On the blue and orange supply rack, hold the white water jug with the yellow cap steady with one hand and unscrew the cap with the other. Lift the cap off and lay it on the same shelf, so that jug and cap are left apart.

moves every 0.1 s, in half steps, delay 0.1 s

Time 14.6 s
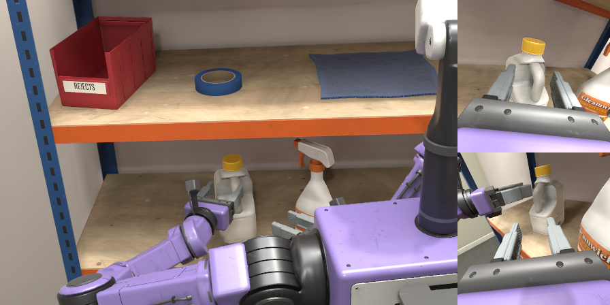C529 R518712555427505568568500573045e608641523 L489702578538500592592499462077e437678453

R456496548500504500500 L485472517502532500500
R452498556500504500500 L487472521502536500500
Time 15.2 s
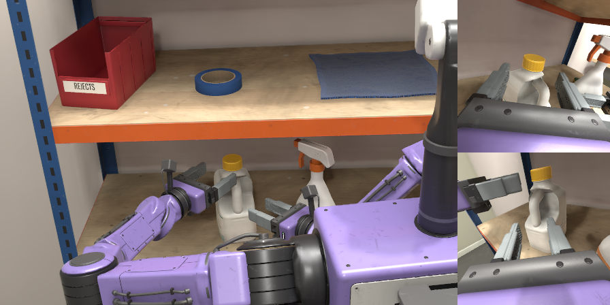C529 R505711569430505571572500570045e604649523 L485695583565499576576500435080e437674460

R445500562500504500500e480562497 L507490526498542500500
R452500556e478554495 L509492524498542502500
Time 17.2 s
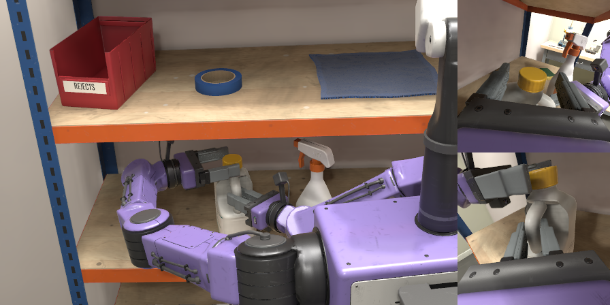C529 R493711583432505573573501568025e599665522 L495693592596499528528500404080e458677496

L506500500500502500500
L500500500500502500460
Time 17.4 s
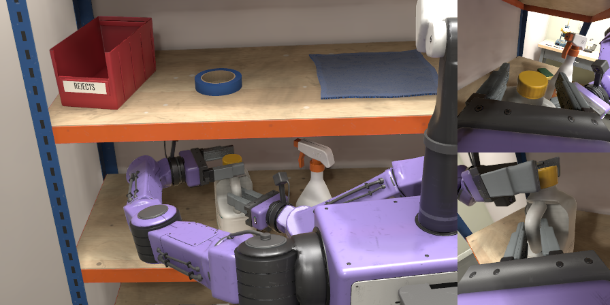C529 R493711583432505573573501568025e599665522 L497693593597500526526500403080e460677498

L500500500500500500460
L500500500500500500460
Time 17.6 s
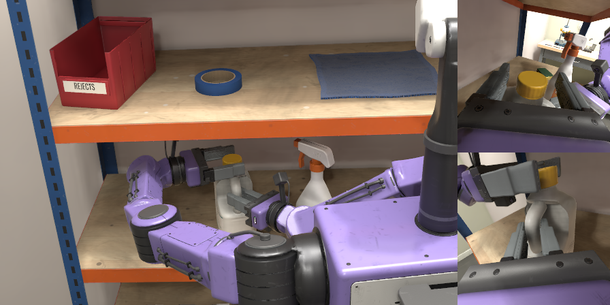C529 R493711583432505573573501568025e599665522 L497693593597500525525500403068e460677498

L502500498500500500460
L502500498500500500490
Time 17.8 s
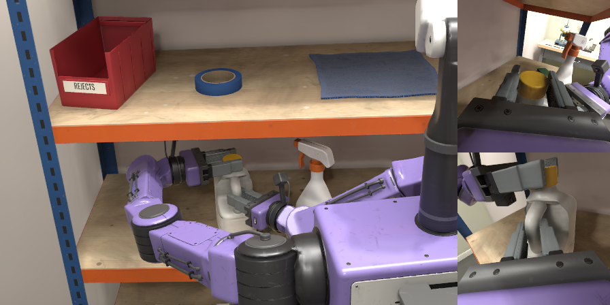C529 R493711583432505573573501568025e599665522 L497693593597500525525500403046e460677498

L502500498500500500490
L502500498500500500490
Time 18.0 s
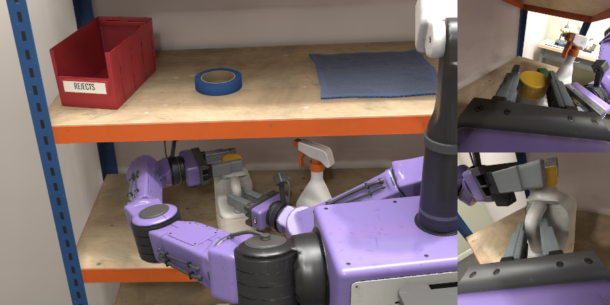C529 R493711583432505573573501568025e599665522 L497693593597500525525500403046e460677498

hold
hold
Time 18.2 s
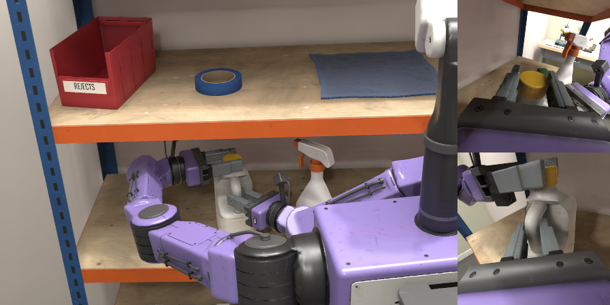C529 R493711583432505573573501568025e599665522 L497693593597500526526500403046e460677498

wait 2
L500500502500488500500
L500500504500472500500e444506444
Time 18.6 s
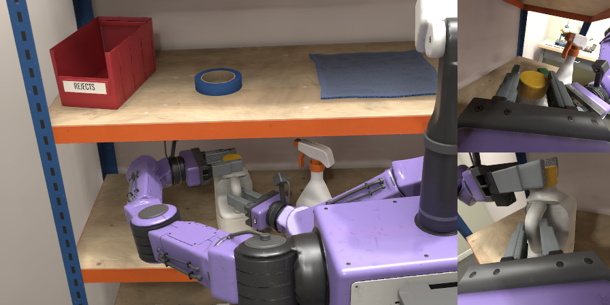C529 R493711583432505573573501568025e599665522 L497693593597500526526500403046e460677498

L498498506500450498500
L496498506502434500500
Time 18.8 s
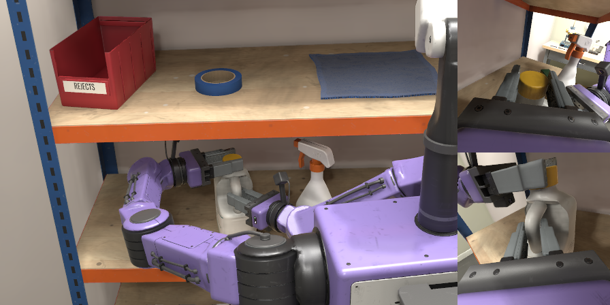C529 R493711583432505573573501568025e600665522 L497693594594500534534500406046e456677495

L494498508502422500500
L494498506502420500500
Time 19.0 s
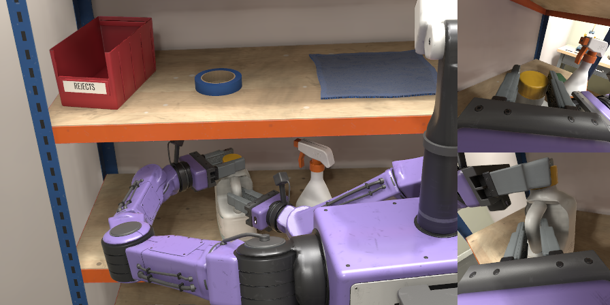C529 R493711583432505573573501568025e600665522 L496693595585500552552500415046e449677486

L494498506500424500500
R498500498500498498500 L494498504502430500500
